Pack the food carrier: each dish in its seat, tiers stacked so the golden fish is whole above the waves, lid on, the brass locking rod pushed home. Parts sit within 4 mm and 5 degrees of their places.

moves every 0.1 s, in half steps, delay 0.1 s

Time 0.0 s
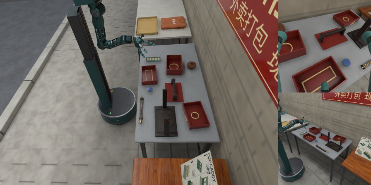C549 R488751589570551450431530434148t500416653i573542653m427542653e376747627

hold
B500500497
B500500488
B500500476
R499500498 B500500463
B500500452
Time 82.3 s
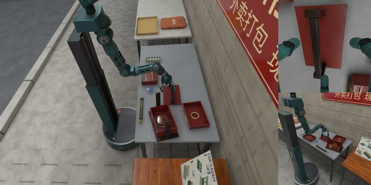C549 R528797514517599500417514555104t500440652i553530652m448530653e439750526

R498500501
hold
hold
B500500508
B500500523
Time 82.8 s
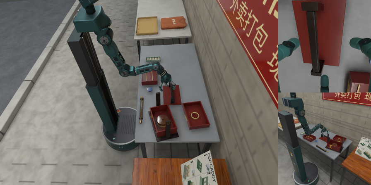C549 R528797516516599501417513554104t500440652i553530652m448530653e438750526

R501500502 B500500541
B500500555
B500500562
R499500503500498500500 B500500562
B500500554
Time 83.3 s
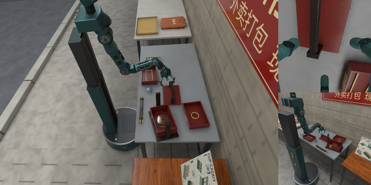C549 R528797536516599504410513541104t500440652i553530652m448530653e438750533

B500500540
B500500521
R501500496
R501500496500502500500
hold
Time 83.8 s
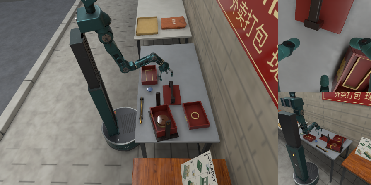C549 R526797553515599506405513528104t500440652i553530652m448530653e437750538

hold
hold
R489504518499496504500t500504500i497498500m502499500
R477508537499490509500t500510500i492496500m507496500
R467512553498484513500t500512500i490494500m510494500
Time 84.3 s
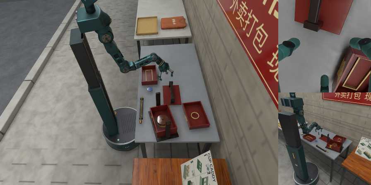C549 R525797553514599506405512528103t500441652i552530652m448530653e437750538

R460514564497482518500i490494500m510494500
R458516571499482522500t500506500i490494500m510494500
R457518573497482524500t500509500i490494500m510494500
R460518568498482526500t500511500i490494500m511494500
R461516561498484526500t500512500i490494500m511494500
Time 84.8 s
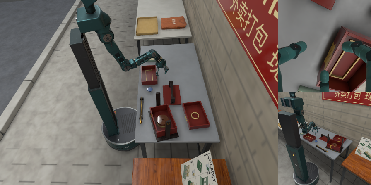C549 R514801570497600504401496513072t500455652i538522653m462522653e439749543

R469512552497486524500t500512500i490494500m510494500
R473510545498488520500t500508498i489494497m511494497
R478508537499490517500t500501500i499499500m502499500
R482508529499492515500t500503499i496498498m505497498
Rt500515495i483490493m517490492
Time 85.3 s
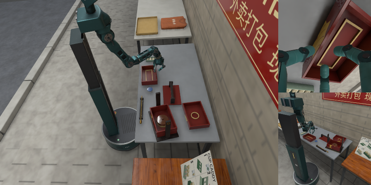C549 R506805584476597500403476501040t500470651i524514651m476514651e445745550

R497500505t500500501i500500501m499501501
Rt500503499i495497499m504498499
Rt500492503i510506504m489506504
R499504498t500500501i502501502m498501502
R501524497t500501502
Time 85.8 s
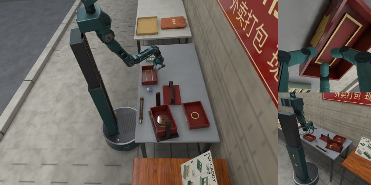C549 R504805586473596500404473499030t500474651i519511650m481511650e447744552

R502546499
R502554499t500503499i496498498m504498498
R501552497t500511495i485491493m515491493
R501542497t500501500i500500501m500500501
R501532497i503502502m497502502
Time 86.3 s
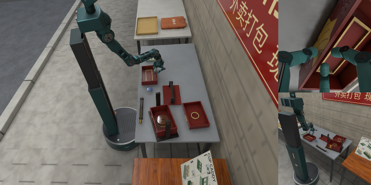C549 R505816586472596499404472499025t500478651i517510650m483510650e448744552

R502516499
hold
R500500500500498500500
hold
hold
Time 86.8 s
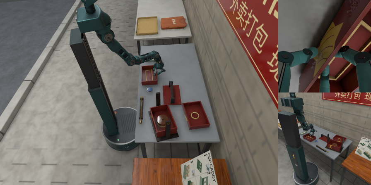C549 R505820585473596499404473499030t500477652i520512652m480512652e449743552

Rt500502500i498499500m502499500
Rt500505500i496498500m504498500
hold
Rt500505500i496498500m504498500
Rt500505500i496498500m504498500
Rt500505500i496498500m504498500
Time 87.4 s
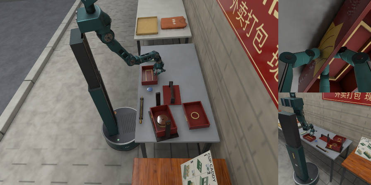C549 R505820585472596499404472498022t500481652i517510652m483510652e449743552

Rt500499500i496498500m504498500
Rt500498500i496498500m504498500
Ri496497500m504497500
Ri495497500m505497500
Ri495497500m505497500
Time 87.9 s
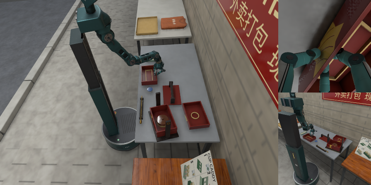C549 R505820585472596499404472498014t500482653i512507653m488507653e449743552

Ri495497500m505497500
Ri494497499m506497499
Rt500508497i490494494m510494494
Rt500521489i476486480m524486480
Rt500531480i465480465m535480465
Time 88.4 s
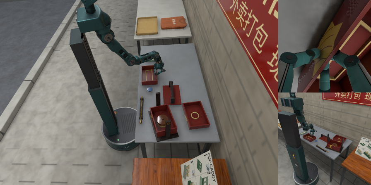C549 R505820585472596499404472498006t500482653i507504653m493504653e449743552

Rt500533477i464479461m536479461
hold
Rt500532479
Ri464479463
hold
R500496500
R500478500
R499458496500504500500
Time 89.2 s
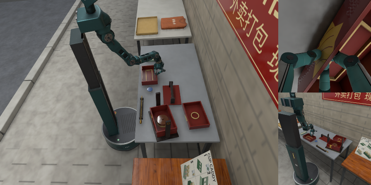C549 R505820585473596499404473498002t500485651i505503651m495503651e449743552

R498448488500514500500
R497448478501526502500
R497454465501536504500
R495464453499540504500
R493474448499540504500
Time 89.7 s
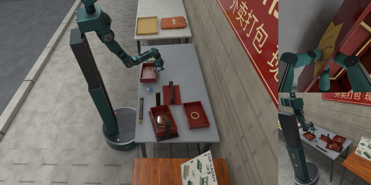C549 R504809581474596505405473515002t500484651i505503651m495503651e445746549

R491476448499538503500
R492478452499534503500
R494482456499530503500
R496484461499524503500
R496486470499518503500
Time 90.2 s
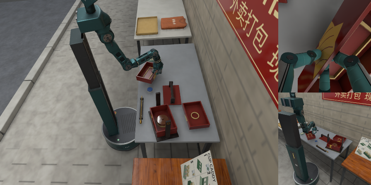C549 R502803568476596513415473546002t500484651i505503651m495503651e441748543

R498492482499510503500
R498496494501504502500
hold
hold
B501500501
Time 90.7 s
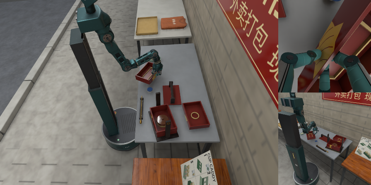C549 R502801564477596514420473554002t500484651i505503651m495503651e440749542

R500498500501500504500 B508500509
B521500523
R505500503 B535501540
B547502553
B556503561
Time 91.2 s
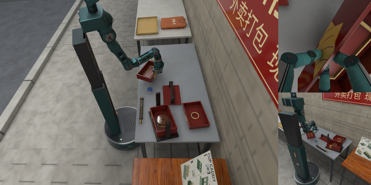C549 R506801572476596513417472549002t500484651i505503651m495503651e447748546

B560503564
R499498504 B558503563
R494496501 B553503558
B544502548
B531501534
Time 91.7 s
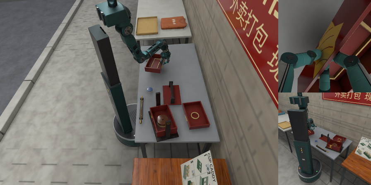C549 R523802607472596507408472529002t500484651i505503651m495503651e470748567

B516501517
R496494492 B505501500
B500501481
R496494494 B499501463
R502498498 B499501449
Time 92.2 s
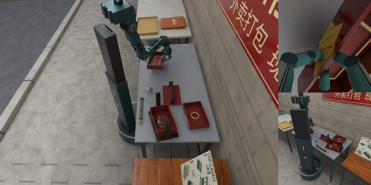C549 R527801615472596505407472524002t500484651i505503651m495503651e476748573

R506500500 B500501439
B500501433
B500501432
B500501438
B500501448
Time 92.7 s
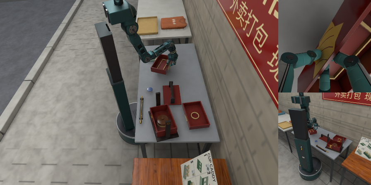C549 R539801596474596511414472542002t500484651i505503651m495503651e481748564

B500501462
B500501479
R501498504
R499498504
hold
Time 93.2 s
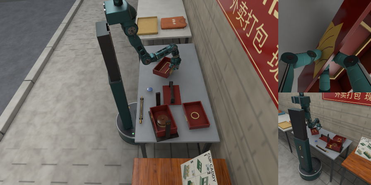C549 R545801580476596515421472554002t500484651i505503651m495503651e483748559

hold
hold
hold
R499492477501510502500 B500500500
R498484450500522500500
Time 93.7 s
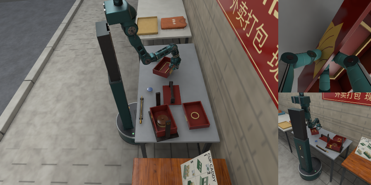C549 R545801581476596515421472554002t500484651i505503651m495503651e483748559

R496478425498532501500
R495474411498540501500
R496470394498546501500
R496470383499550503500
R495474379497552503500
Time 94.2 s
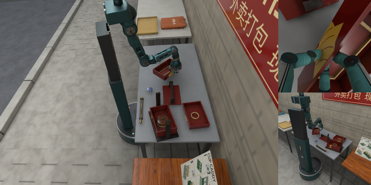C549 R544796561482596520441474576002t500484651i505503651m495503651e480750553

R496476377496554501500
R496478377498552501500
R496478377498552501500
R496480377496550501500
R496480377496550501500
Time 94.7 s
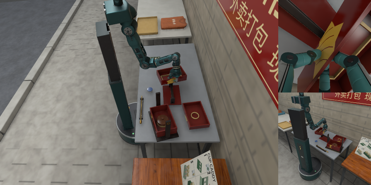C549 R543790528493597524484475595002t500484651i505503651m495503651e482749545

R494480377498552501500
R494480375498552501500
R494480375498552501500
R492480378498552501500
R489482379498554501500
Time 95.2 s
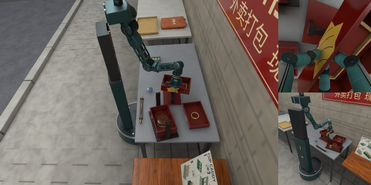C549 R541785495504597523530477593002t500484651i505503651m495503651e490744531

R483486381498556501500
R476492392499556498500
R471498402499556496500
R465504417501552496500
R461508429500548494500
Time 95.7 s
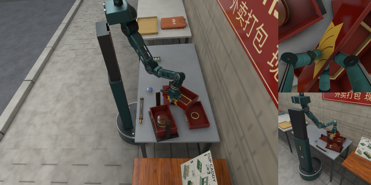C549 R536783465515597517572478565002t500484651i505503651m495503651e495735513

R461512439500544494500
R463512447501540496500
R466510457503534495500
R468508462501528496500
R473506469501524496500
